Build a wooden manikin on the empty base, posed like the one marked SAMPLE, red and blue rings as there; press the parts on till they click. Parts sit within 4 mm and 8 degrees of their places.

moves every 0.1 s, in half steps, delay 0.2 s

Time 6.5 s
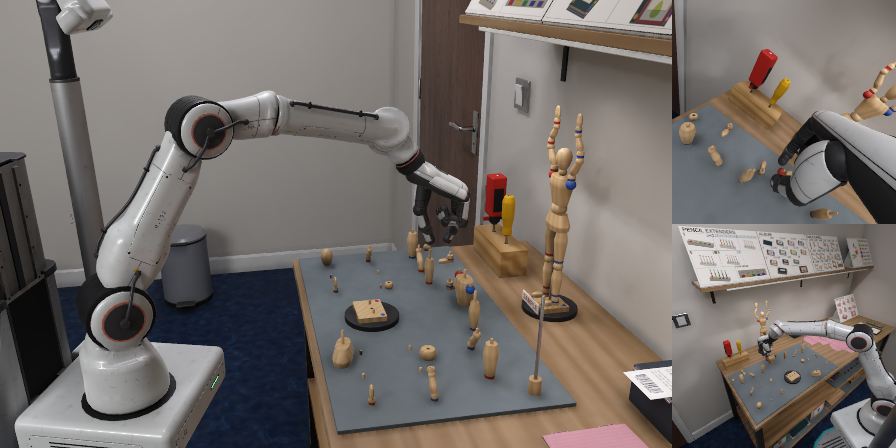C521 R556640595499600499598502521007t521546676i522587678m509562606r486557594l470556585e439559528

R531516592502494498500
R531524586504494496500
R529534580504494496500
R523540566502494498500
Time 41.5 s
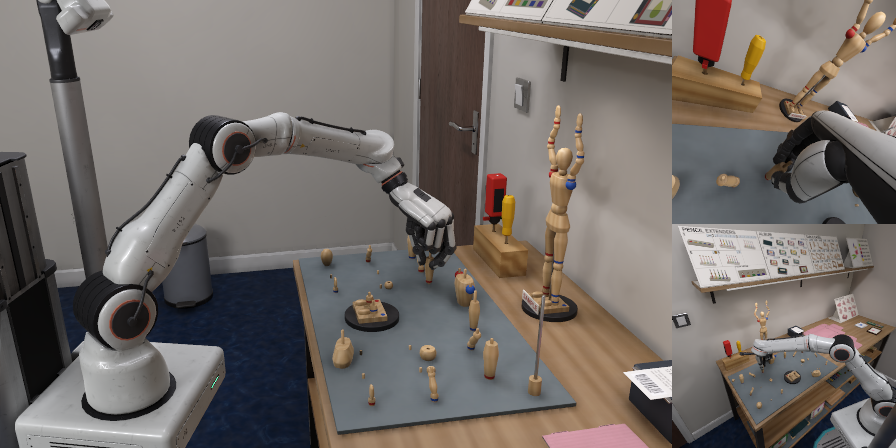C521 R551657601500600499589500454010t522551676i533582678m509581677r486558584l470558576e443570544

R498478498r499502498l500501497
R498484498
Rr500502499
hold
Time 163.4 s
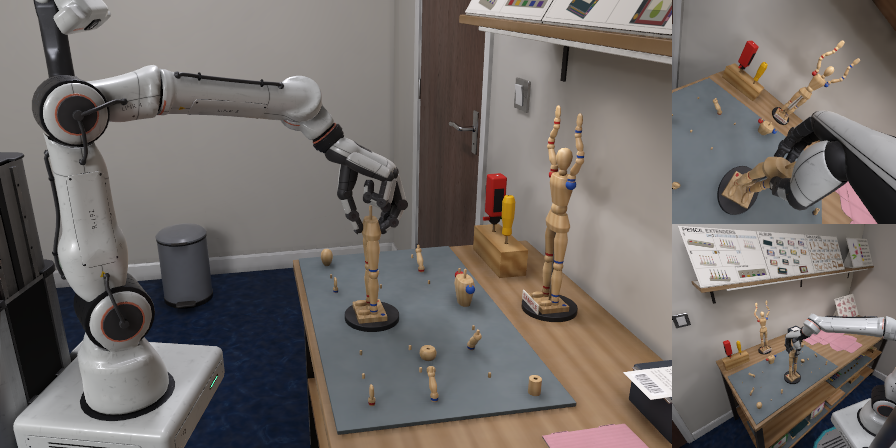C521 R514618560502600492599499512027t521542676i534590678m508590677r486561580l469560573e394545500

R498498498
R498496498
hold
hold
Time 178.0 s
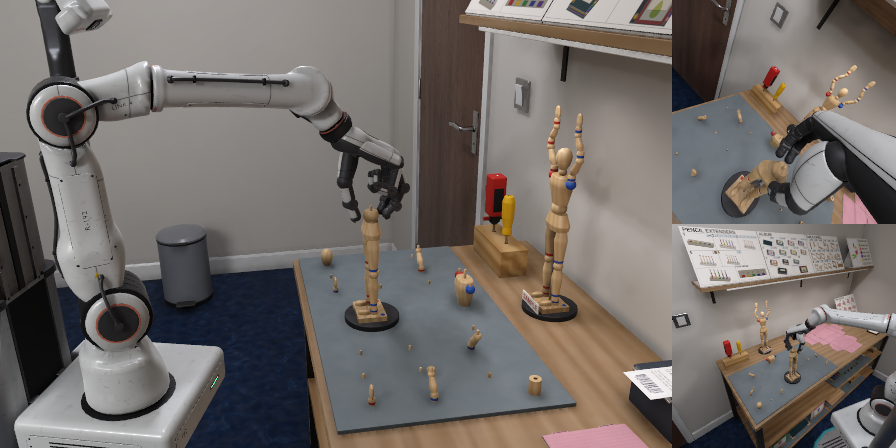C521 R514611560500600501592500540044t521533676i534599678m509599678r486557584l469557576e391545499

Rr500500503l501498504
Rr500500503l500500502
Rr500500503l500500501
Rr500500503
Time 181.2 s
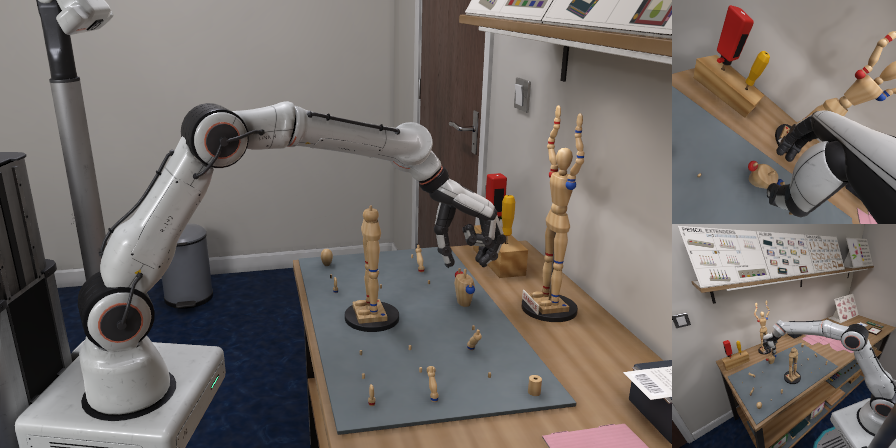C521 R567646576500600491599501515052t521530676i534604678m509604678r486557594l469555585e444562525

R498504498
R496512498
R496522498500500498500
R496528498
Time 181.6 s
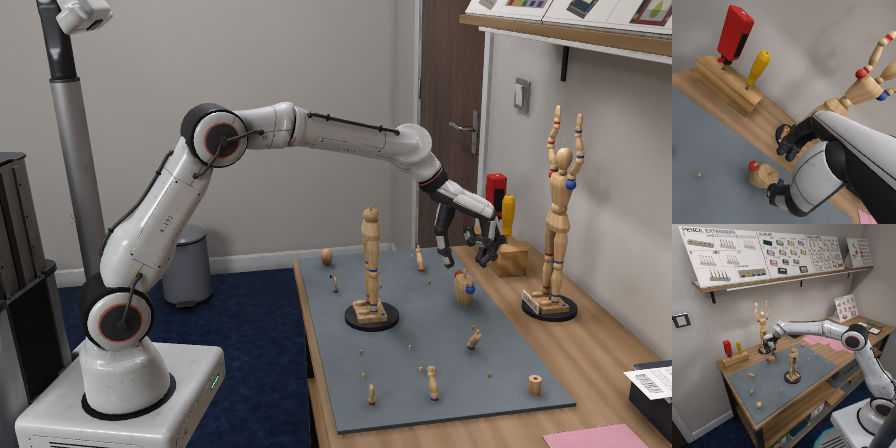C521 R567647576501600491599501515052t521530676i534604678m509604678r486557594l469555585e444561525

R496532498
R498532498
R498530498
R498520498
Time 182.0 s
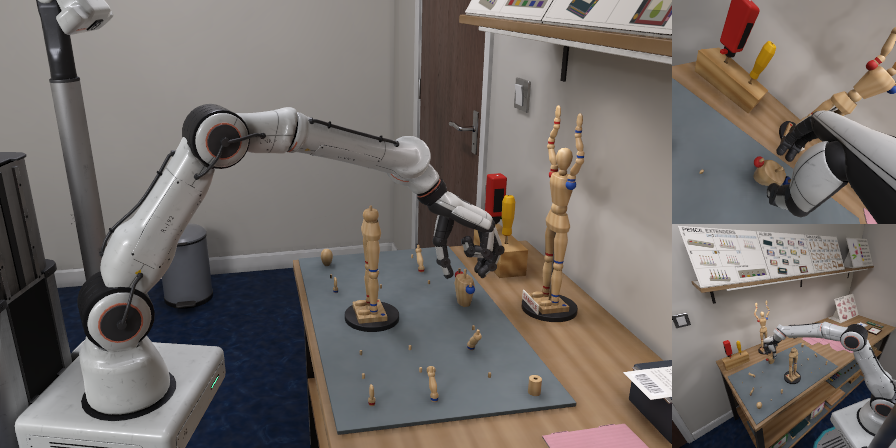C521 R567654576501600491599500515052t521530676i534604678m509604678r486557594l469555585e444562526

R498510500
R498504500
R498502498
hold
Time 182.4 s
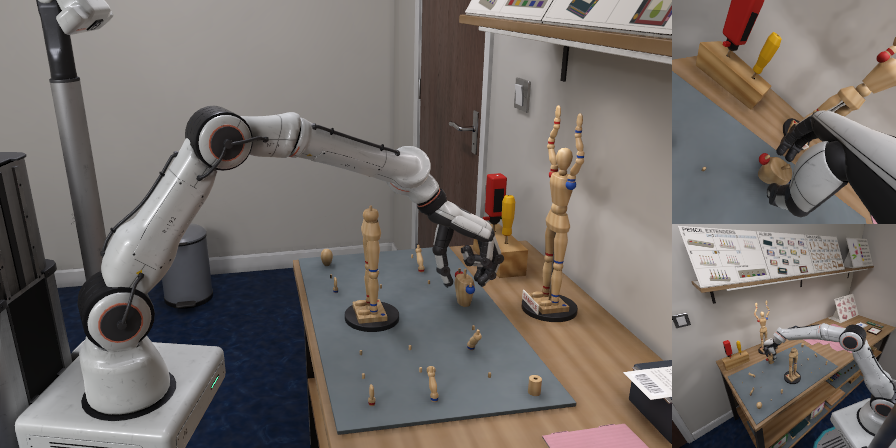C521 R567658576501600491599500515052t521530676i534604678m509604678r486557594l469555585e445563526

hold
Rt500503500i500497500m500497500
Rt500505500i500495500m500495500
Ri500495500m500495500
Rt500504500i500495500m500495500
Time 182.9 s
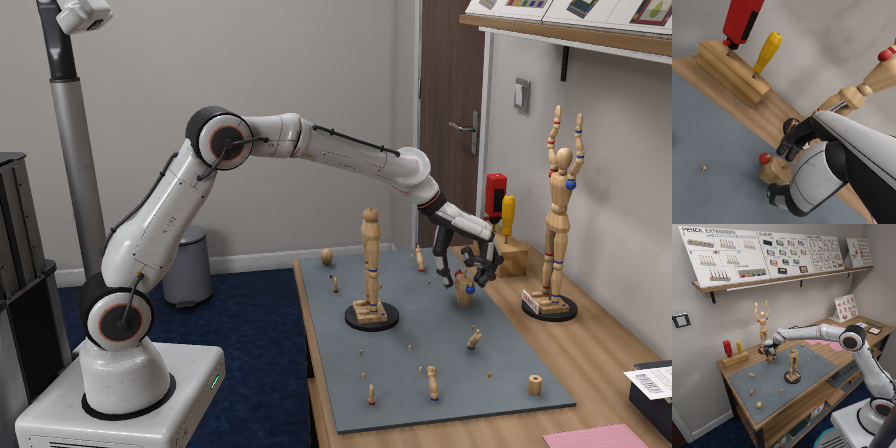C521 R567659576501600491599500515051t521531676i534603678m509603678r486557594l469555585e446563526

Rt500503500i500495500m500495500
Rt500503500i500495500m500495500
Rt500503500i500495500m500495500
Rt500503500i500494500m500495500
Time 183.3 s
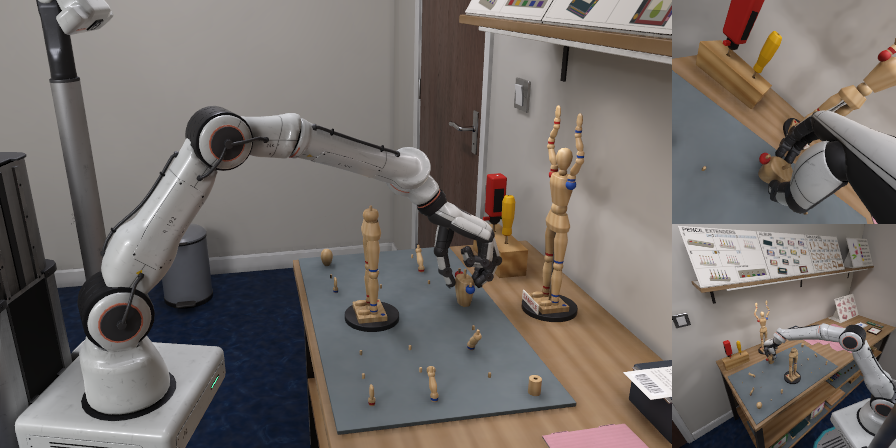C521 R567659576501600491599500515038t522536676i534596678m509596678r486557594l469555585e446563526

Rt500499500i500499500m500499500
Rt500505499i499498499m500498499r500500499l501500499
Rt501512497i499495498m500496498r500500496l501501496
Rt501515497i499493498m500494498r500500496
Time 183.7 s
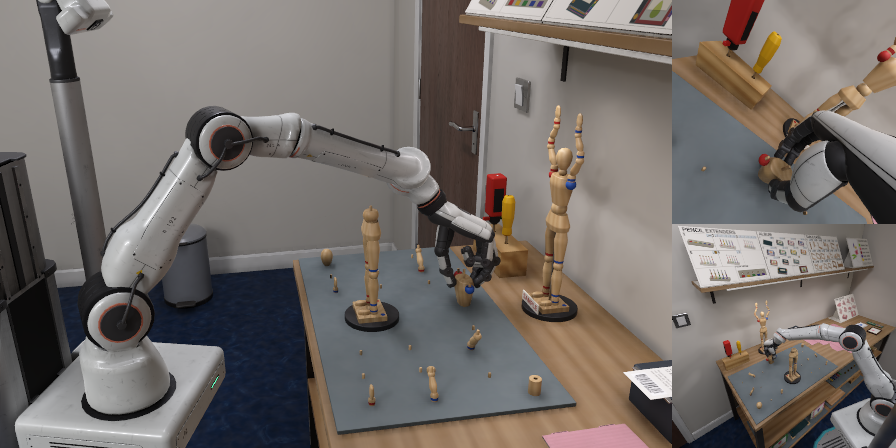C521 R567658576502600491599500515034t522537677i534592679m509592678r486557594l469555585e446563526

Rr500500496l501501496
R496494498t501514497i499492498m499493497r500500496l501501496
R498490498r500500496
R498482500r500501496l500501497
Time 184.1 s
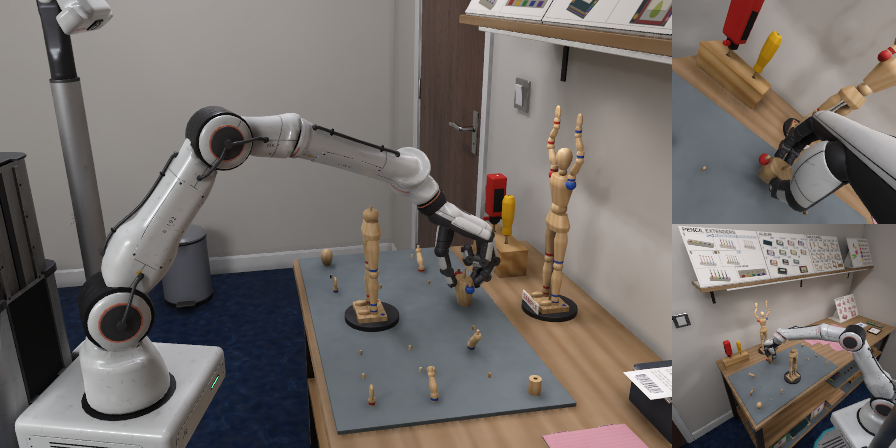C521 R567659576501600491599500515031t522539676i534592678m509592678r486557589l470556580e446563526

R498474500m500493498r500501496l500501497
R498472498
R498472498r499501497l500501497
R498476498
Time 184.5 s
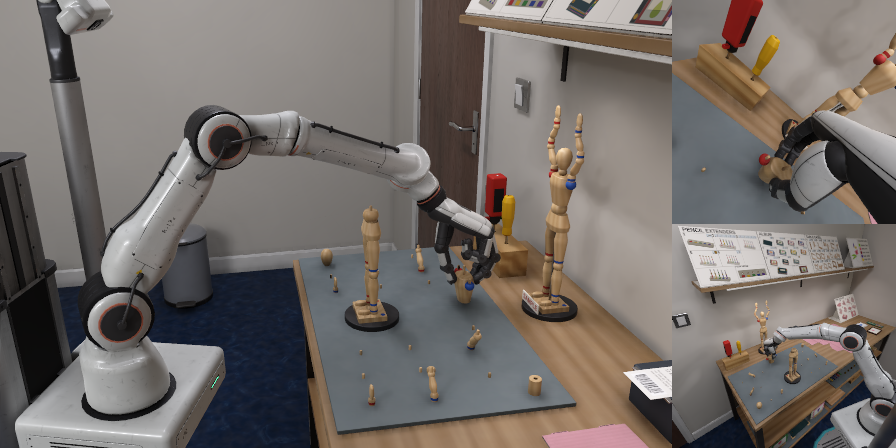C521 R567656576501600491599500515031t522539676i534591678m509591677r486558584l470558576e445562526

R498482500r499502498l500501498
hold
R498496498
Rr500502499
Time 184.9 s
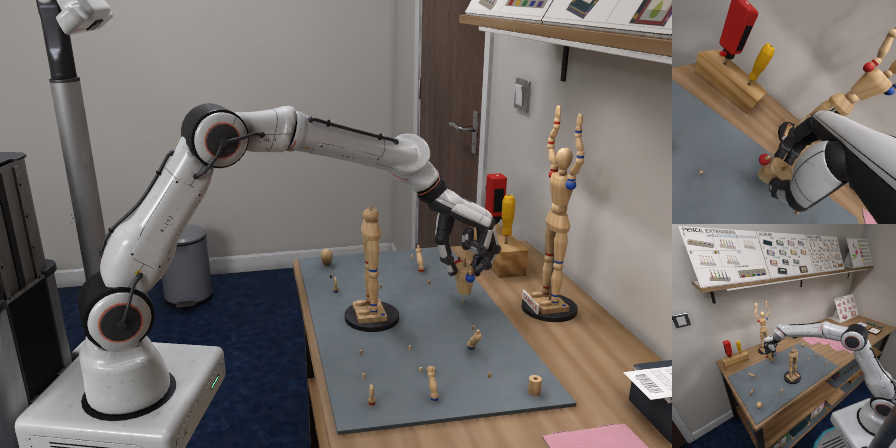C521 R567651576502600491599500515031t522539676i534591678m509591678r486559581l469559573e444562526

hold
R498496498
R496486498
R496472498
R494452498
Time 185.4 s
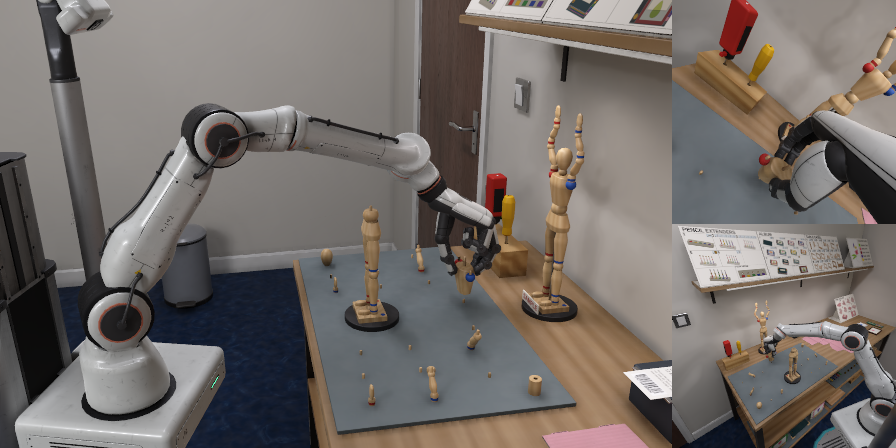C521 R567651575501600491599500515031t522539676i534591678m509591678r486561580l469559572e444562526

R488434496
R476418492
R466410488498500502500
R456408486
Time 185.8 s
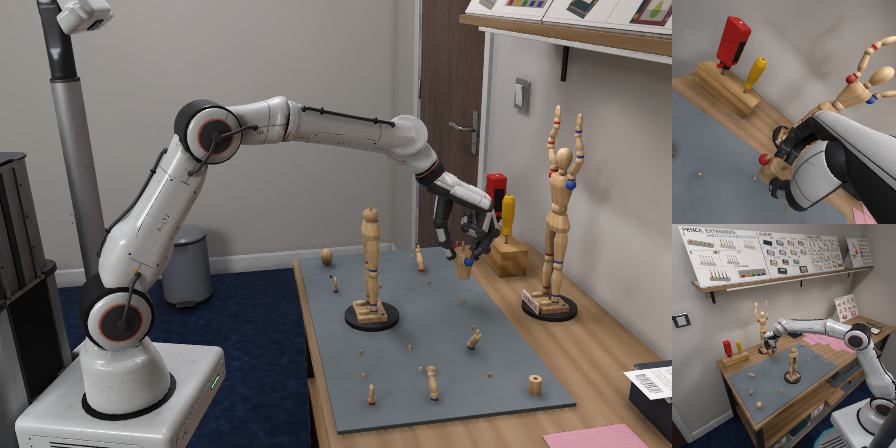C521 R565639575502600491599500515031t522539676i534591678m509591678r486561580l469559572e441560524

R446410484
R436414481
R430420477
R426424477
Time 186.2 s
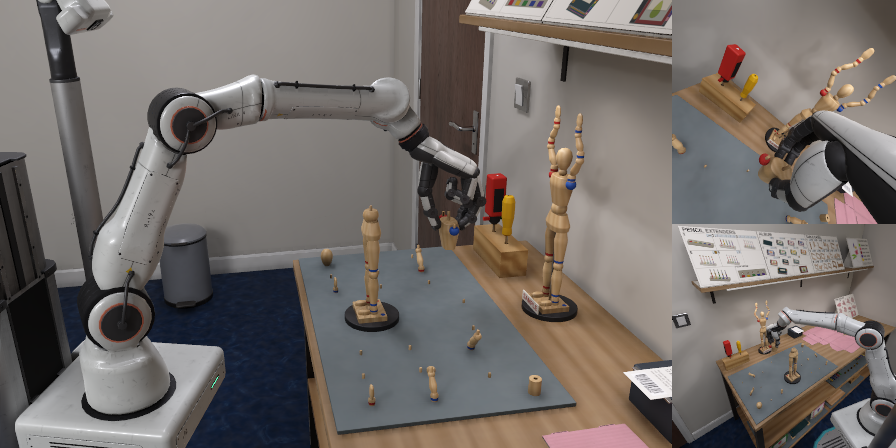C521 R555620572502600491599500515031t522539676i534591678m509591678r486561580l469559572e432554520

R422428477498500504500
R420434475
R418438475
R422444477498500504500
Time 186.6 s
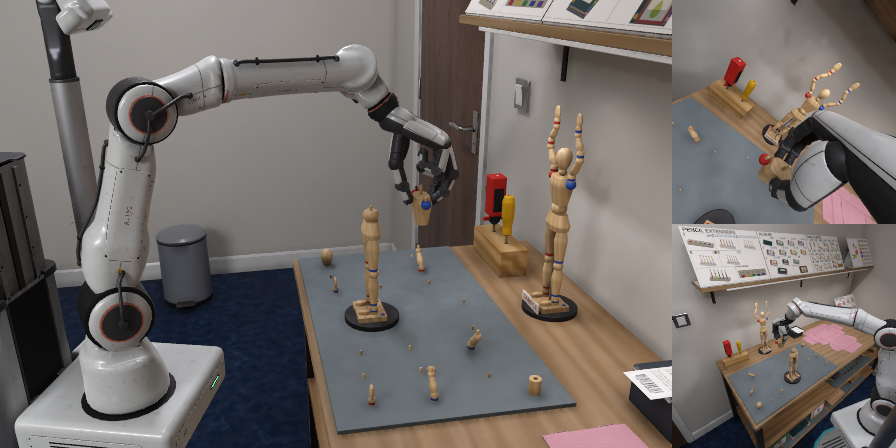C521 R539604567502600491599500514031t522539676i534591678m509591678r486561580l469559572e417548513

R430452479
R438462481
R448470480
R460482484500502504500
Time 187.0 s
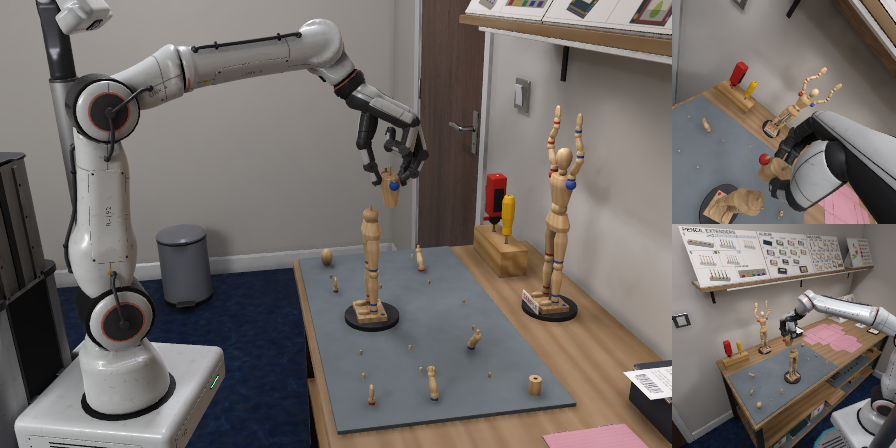C521 R523593563501600490599500515031t522539676i534591678m509591678r486561580l469559572e404545506

R470492490
R482504494
R494512496498500502500
hold
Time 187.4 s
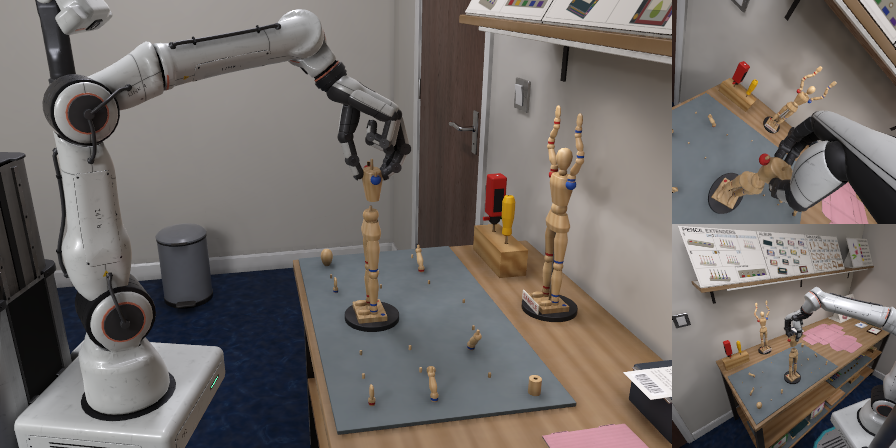C521 R515589560500600491599501514031t522539676i534591678m509591678r486561580l469559572e397545502

hold
R498498498
hold
hold
R498502498
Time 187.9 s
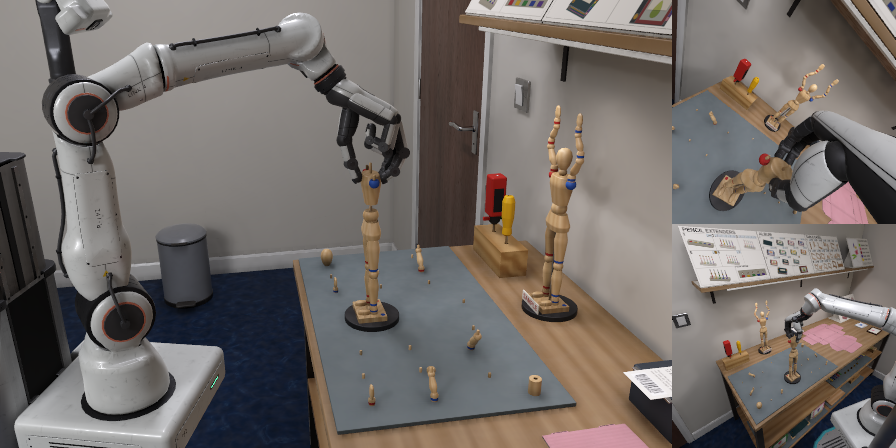C521 R514591560499599490599502514031t522539676i534591678m509591678r486561580l469559572e397545502

R498506498500498500500
R498506498
R498506496
R498508496
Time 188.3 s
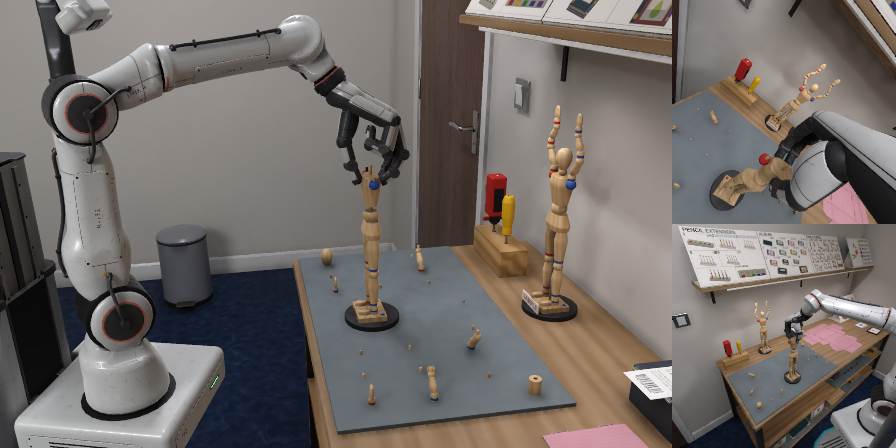C521 R514592560499599490599502515031t522539676i534591678m509591678r486561580l469559572e397545502

R500508498
hold
R498500498
hold
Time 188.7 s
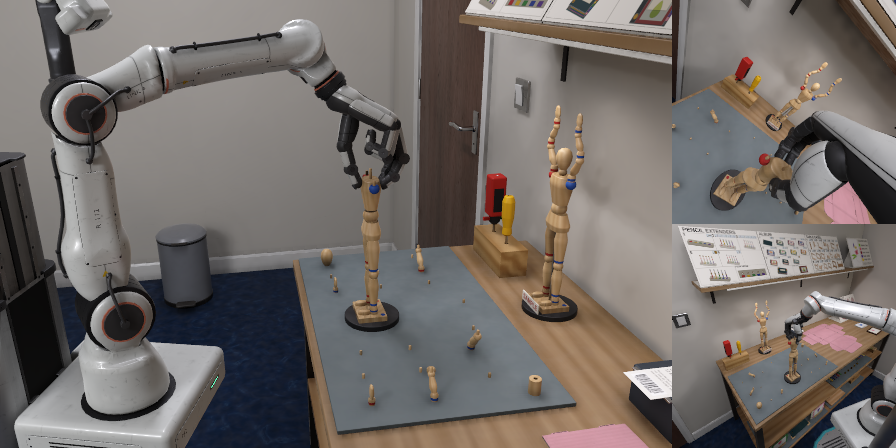C521 R514594560499599490599502515031t522539676i534591678m509591678r486561580l469559572e396545502

hold
R500500498t501518496i499491498m500492497
R500502498t502530491i498485496m499486495r500500501l501500501
R498502498500502500500t503536488i498482495m499483493
R498504498t503537487i497480494m499481492r500500499
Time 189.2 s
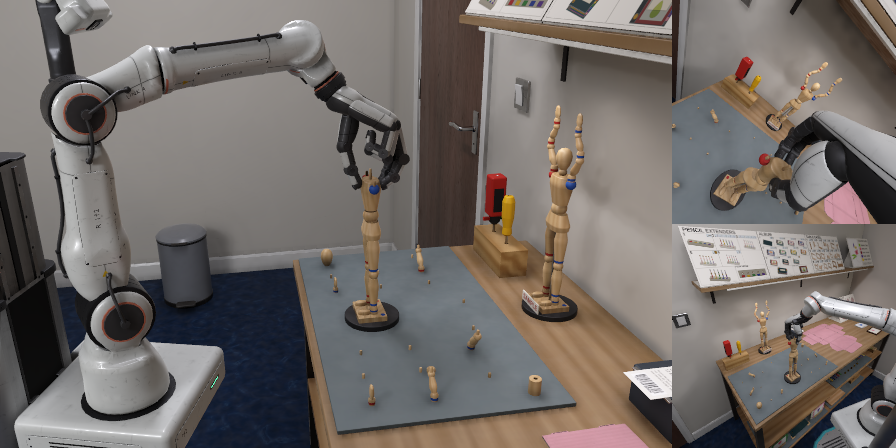C521 R514594560499599490599502515031t522539676i534591678m509591678r486561580l469559572e396545502

R498506498t504537487l500500499
R498510496
R498516496
R498520496
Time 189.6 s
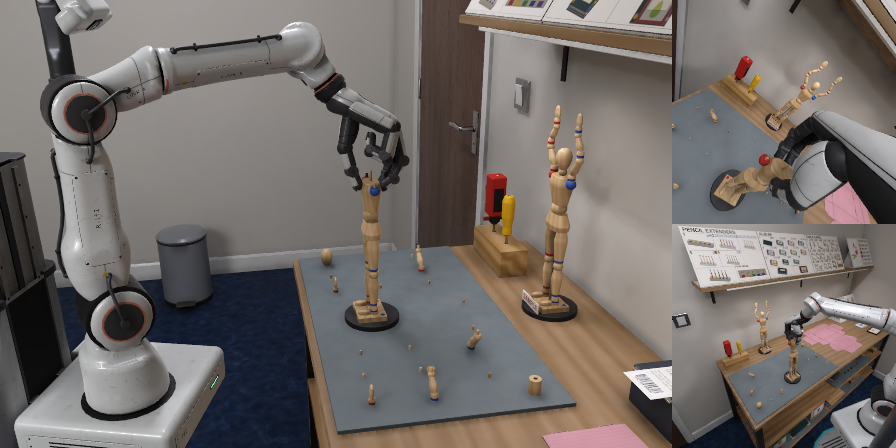C521 R514595560500599490599502514029t521540676i534590678m509590678r486561580l469559573e396545502

R498526496
R500530496
hold
hold
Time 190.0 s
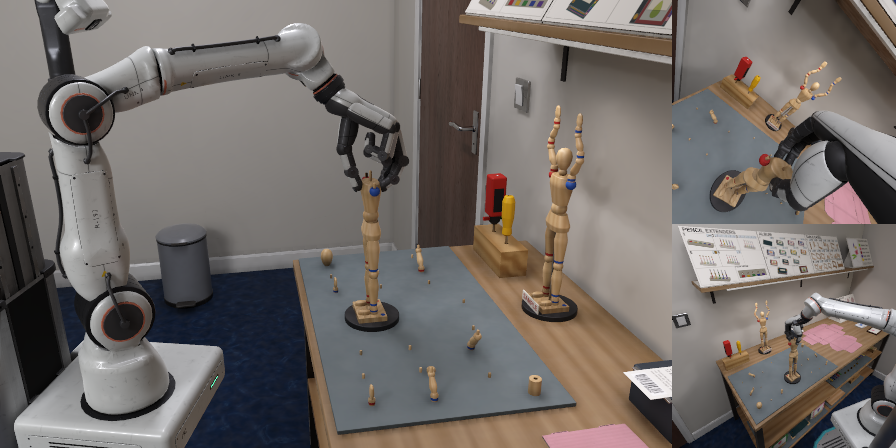C521 R514595560500600490599501514029t521540676i534590678m509590678r486561579l469559572e396545501

R500520496
R500512498
R500504498
R498498498
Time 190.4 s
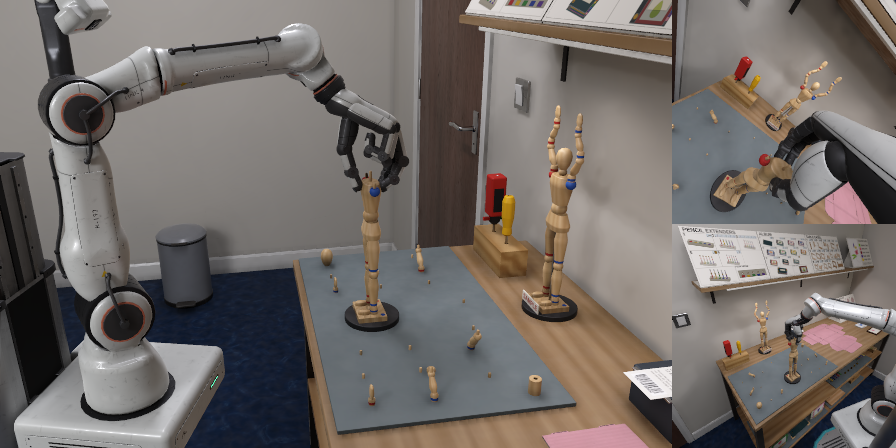C521 R514595560500600490599501514029t521540676i534590678m509590678r486561579l469559572e396545501

R498496498
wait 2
R498498496t502519495i499490497m499491497
Rt500501500i500499500m500499500
Rt500499500i500501500m500501500
Rt500499500i500502500m500501500
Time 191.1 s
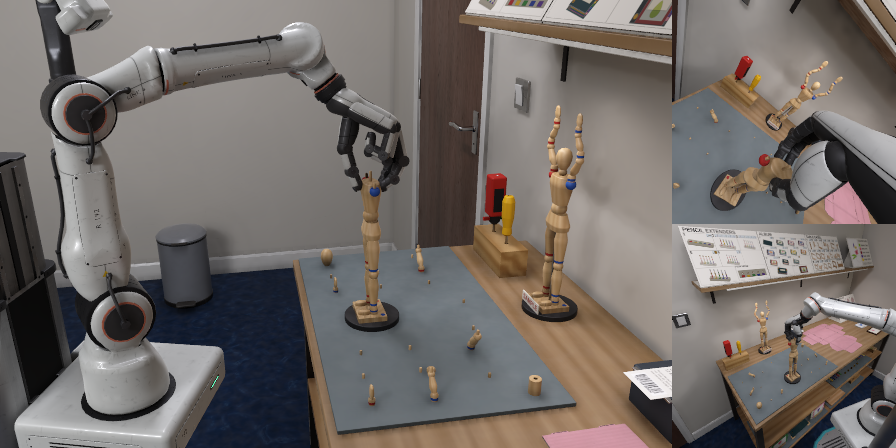C521 R514595560499599490599502514029t521540676i534590678m509591678r486561579l469559572e396545501

Rt500499499m500502499
Rt500498500i499502500m500502500
Rt500493500i499509500m500509500r500500504l501498505
Rt500492500i500511499m500510500r500498505
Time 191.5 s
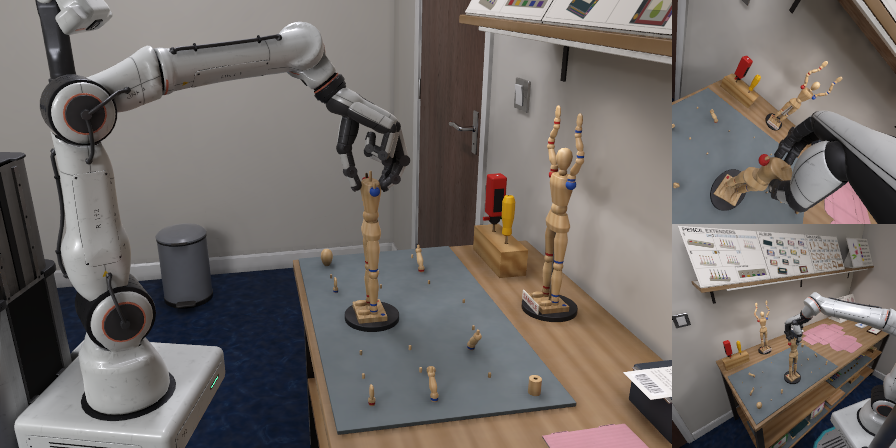C521 R514595560499599490599502514035t521537676i534593679m509593678r486561579l469559572e396545502

Rr500497509l501497508
Ri500503500r500498507l500499505
Rr500500505l500500504
Ri500499500r500500503l501500502
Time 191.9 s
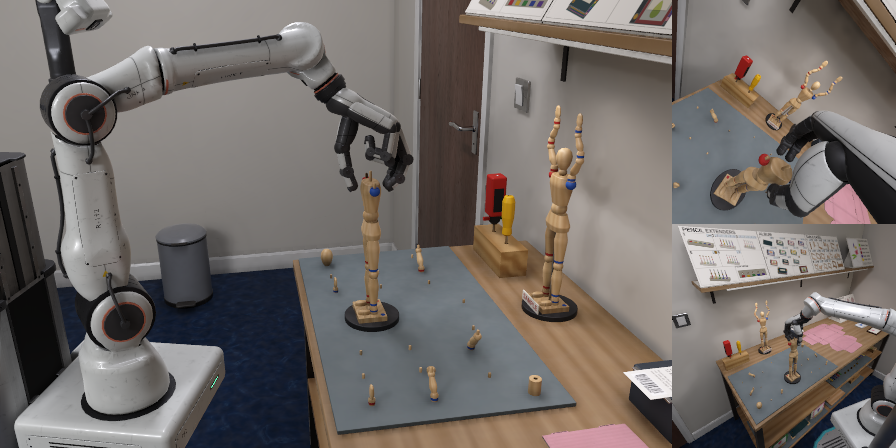C521 R514595560499599490599502514053t521529676i534604678m509603678r486558588l469556579e396545502

Rr500500503l501500502
Rl500500502
Rr500499502l500499502
hold
R500496498
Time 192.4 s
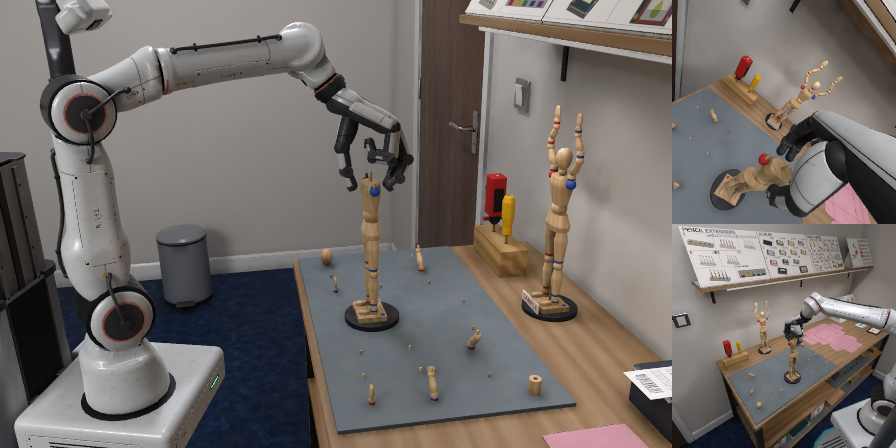C521 R514595560499599490599502514053t521529676i534603678m509604678r486558593l469556584e396545502

R500492498
R498482498
R498468498
R498456498
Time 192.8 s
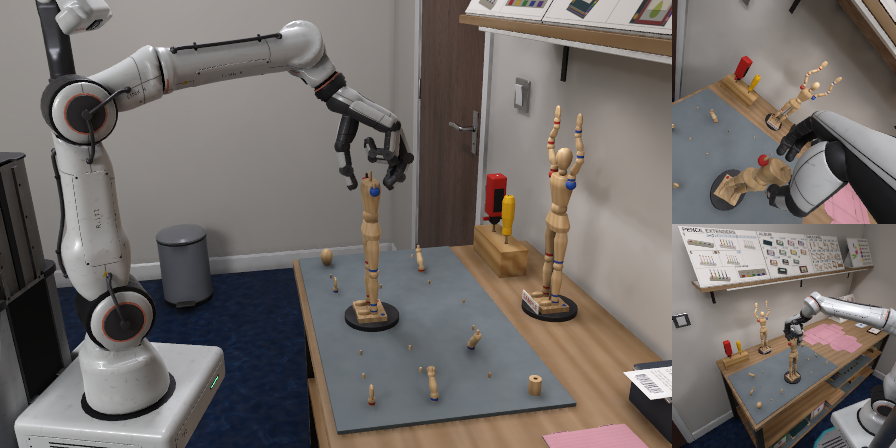C521 R514594560499599490599502514053t521529676i534603678m509604678r486557594l470555585e396545502

R500448498
R500450498
R498462498
R498476498
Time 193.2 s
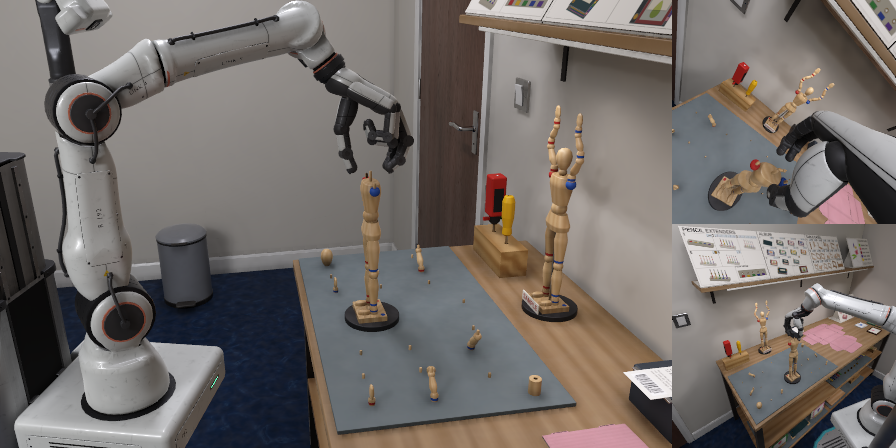C521 R514584560499599490599502514053t521529676i534603678m509604678r486557594l470555585e398545502

hold
hold
hold
hold
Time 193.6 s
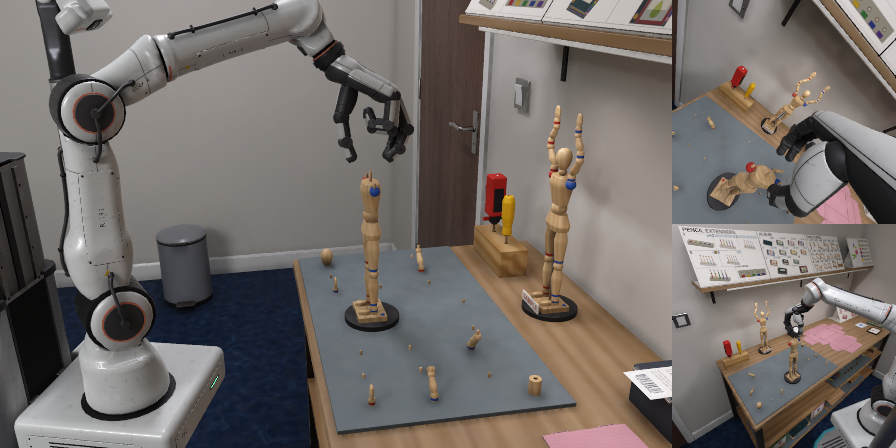C521 R514580560499599490599502514053t521529676i534603678m509604678r486557594l470555585e399545503

Ri500501500
Rt500496501i499507502m499494497
Rt500482503i496521503m498476482
Rt501471502i494532501m499460454
Rt501464498i491529498m501469442
Rt501474496i492522495m502487454
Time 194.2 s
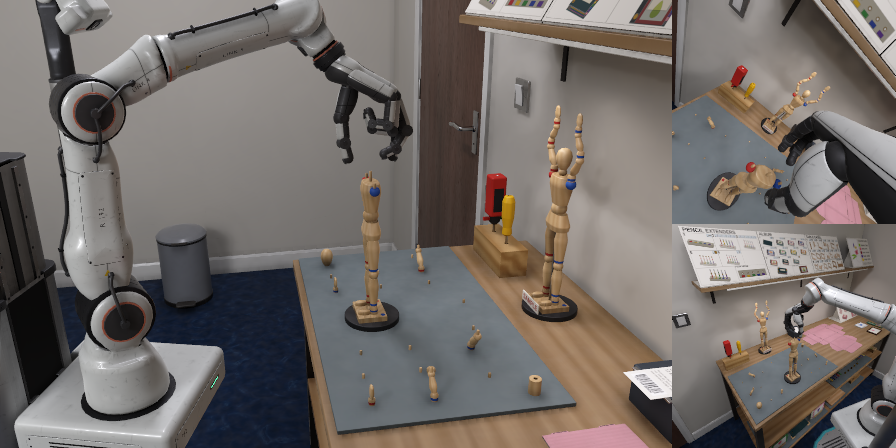C521 R514580560499599490599502514065t521516679i531620681m507584664r486557594l470555585e399545503

Rt500487497m501497481
Ri498505498m500500492
Rm500501496
hold
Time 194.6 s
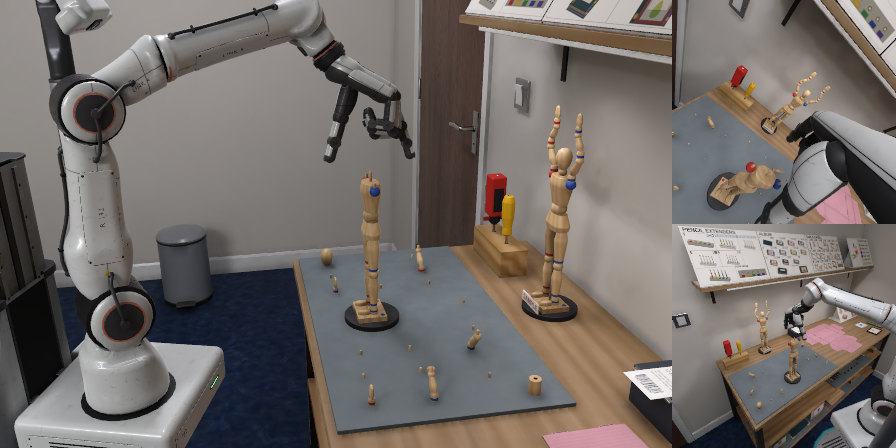C521 R514580560499599490599502514098t522485675i522648676m509561609r486557594l470555585e399545503

hold
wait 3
R498486496t500502501i500490502
R498470496502498500500t500508501i500485502
R500452494t500512501i500484501
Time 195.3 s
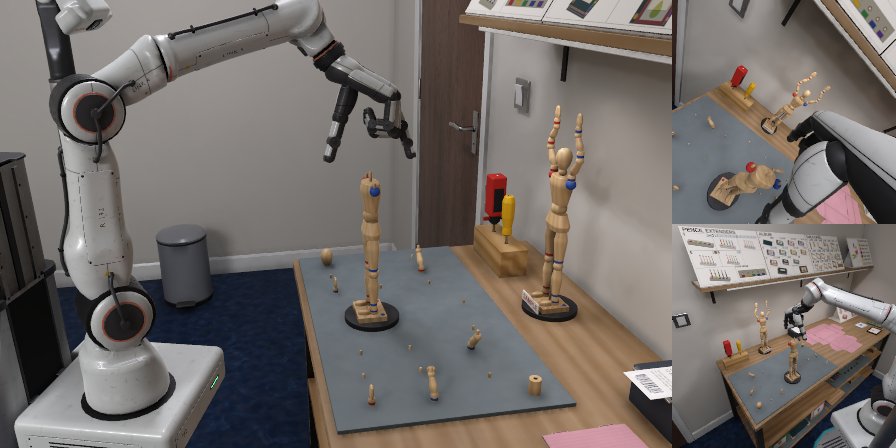C521 R514580560499599490599502514099t522485675i522648676m509562606r486557594l470555585e399545503

R502438490502496500500t500513501i500488500
R506430484504494500500i500488500
R510428474504492500500i500487500
R514444464504492502500t499503498i499488499
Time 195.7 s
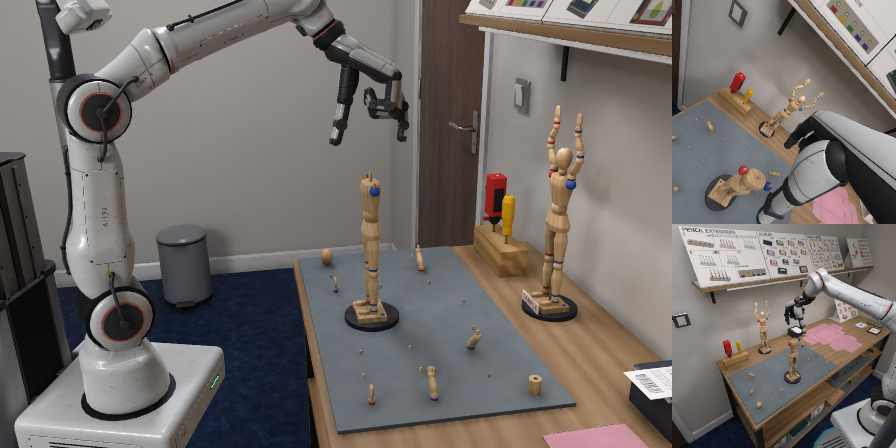C521 R515569559500600491599502516073t522500679i522627678m509562606r486557594l470555585e401545505

R520466454504494502500t500509499i500488491
R526494442504492500500t500511500i501488484
R529518432504490500500t500512500i502489481
R529542426506488502500t500512499i502490488
